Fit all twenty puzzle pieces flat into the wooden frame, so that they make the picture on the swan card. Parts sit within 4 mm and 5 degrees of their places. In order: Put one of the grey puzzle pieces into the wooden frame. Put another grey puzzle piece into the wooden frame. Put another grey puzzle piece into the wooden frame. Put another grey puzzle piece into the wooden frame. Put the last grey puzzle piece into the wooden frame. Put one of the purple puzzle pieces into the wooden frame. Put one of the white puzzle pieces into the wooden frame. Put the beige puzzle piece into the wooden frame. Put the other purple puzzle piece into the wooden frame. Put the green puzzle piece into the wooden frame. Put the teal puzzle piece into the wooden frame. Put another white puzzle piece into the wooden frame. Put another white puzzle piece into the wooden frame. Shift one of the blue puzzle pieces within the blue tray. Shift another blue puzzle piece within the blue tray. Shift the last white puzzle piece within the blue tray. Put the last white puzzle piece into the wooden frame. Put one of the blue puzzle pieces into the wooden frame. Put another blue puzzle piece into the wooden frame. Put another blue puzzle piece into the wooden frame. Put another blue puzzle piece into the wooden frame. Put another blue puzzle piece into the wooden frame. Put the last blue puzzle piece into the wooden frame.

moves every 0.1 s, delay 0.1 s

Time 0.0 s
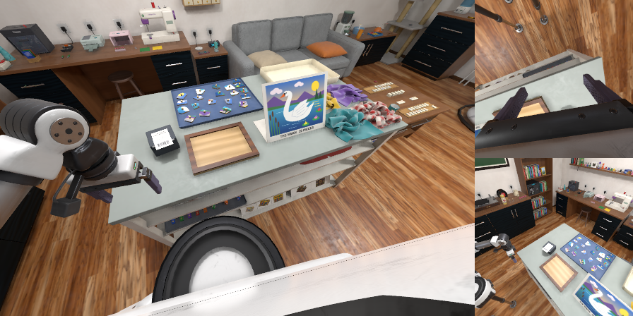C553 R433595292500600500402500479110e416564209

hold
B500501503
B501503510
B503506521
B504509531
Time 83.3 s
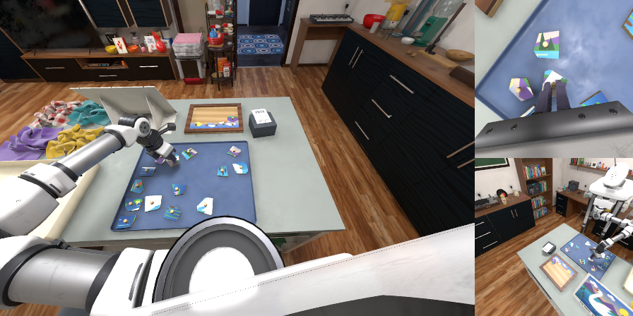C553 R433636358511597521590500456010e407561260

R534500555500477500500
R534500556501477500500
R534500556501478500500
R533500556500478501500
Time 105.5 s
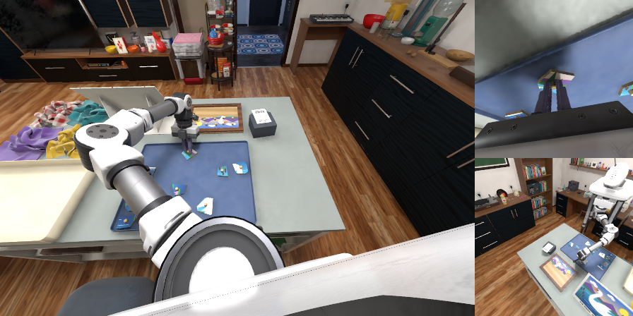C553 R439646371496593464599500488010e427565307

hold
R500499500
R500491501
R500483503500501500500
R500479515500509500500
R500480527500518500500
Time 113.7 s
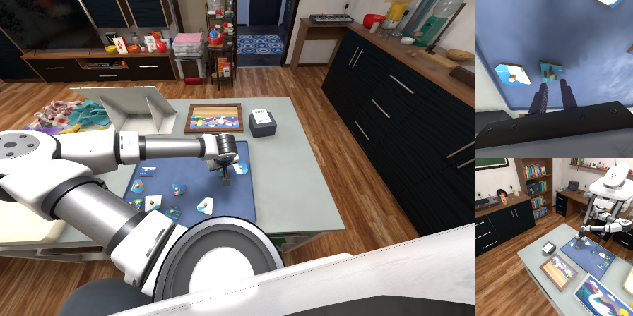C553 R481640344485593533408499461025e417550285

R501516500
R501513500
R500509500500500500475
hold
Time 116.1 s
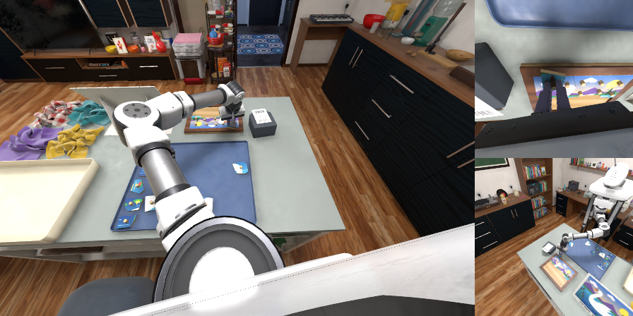C553 R489636417489593534405500470010e447563324

R506501558501502501500
R506503552501502501500
R505506543
R502510528
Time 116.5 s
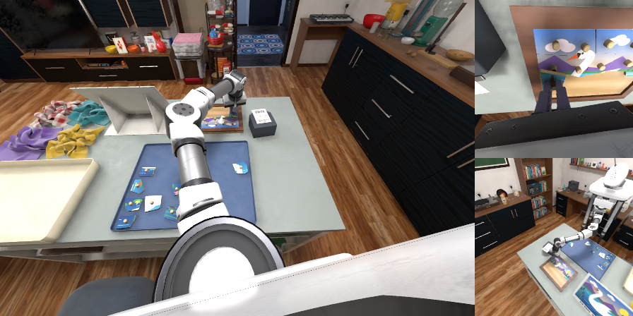C553 R492637438490594534404500472010e463569333

R501512514
R499508505
hold
hold
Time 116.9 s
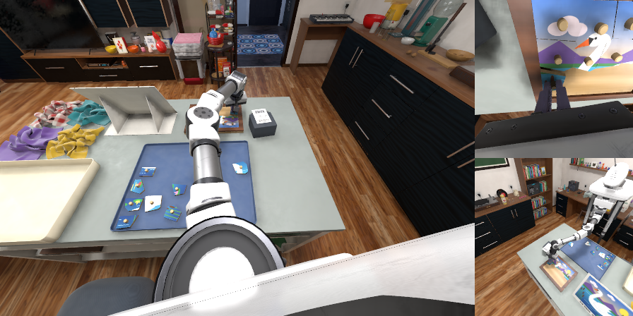C553 R492641444489593535404499472010e474575337

R500500500
hold
R500502501
R500503502
R501503502
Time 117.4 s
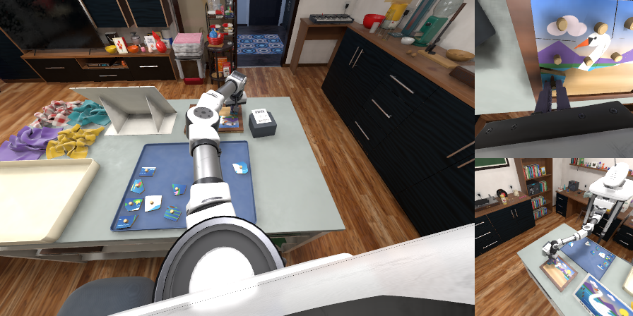C553 R492641444489593535404499472010e475575337

R501502501
R500503500
R500503500
R500503500
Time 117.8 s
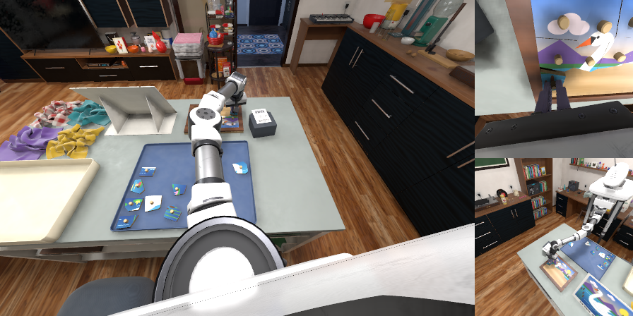C553 R492642444489593535404499472010e476576337

R500503500
R501504499
R502504498
R501503498
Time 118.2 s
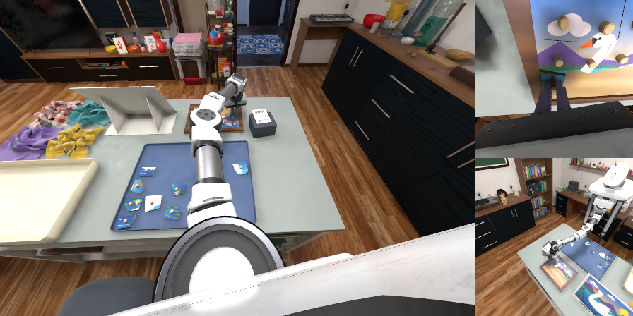C553 R492644444489593535404499472010e476577337

R500503499
hold
R500500500
hold
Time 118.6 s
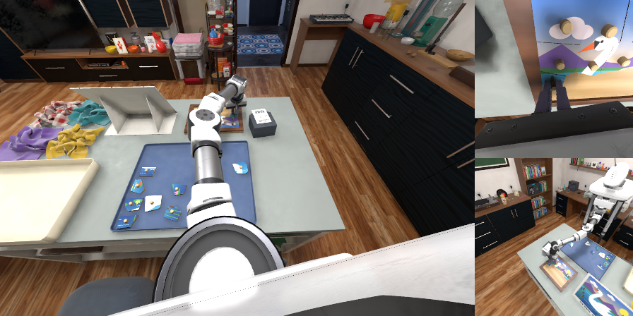C553 R492644444489593535404500472010e475577337

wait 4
R500501500
R500502500500500500514
R500502500500500500509
hold
hold
hold
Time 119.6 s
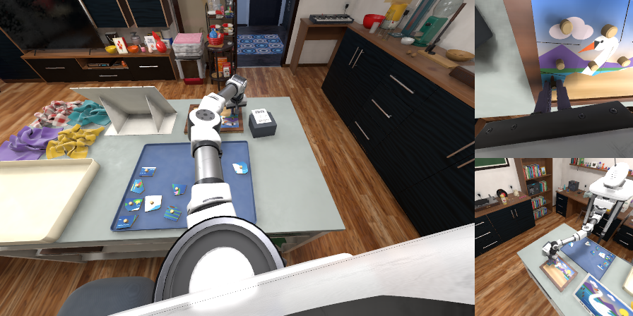C553 R492645444489593535404500472024e476577337

hold
R500498500
R500491498
R500483494
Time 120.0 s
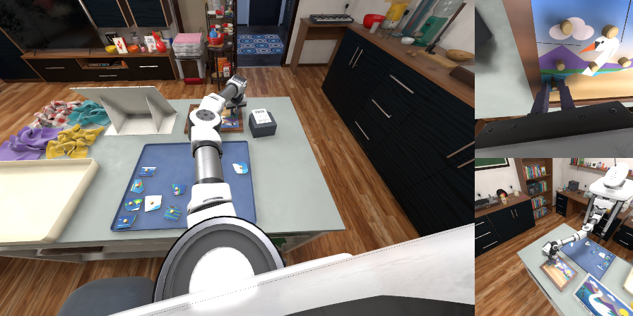C553 R492644444489593535404499472019e476577337

R502481480
R504483464500499500504
R504490449499497500500
R505496440499496499500
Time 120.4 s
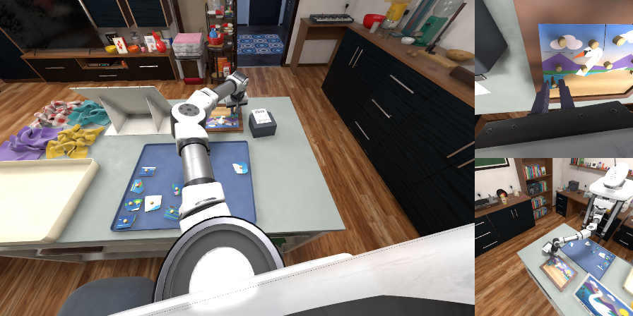C553 R494636432489593535404499471019e459566331

R505500436499496499500
R505501435499496500500
R506501435499495500500
R507500436499495499500
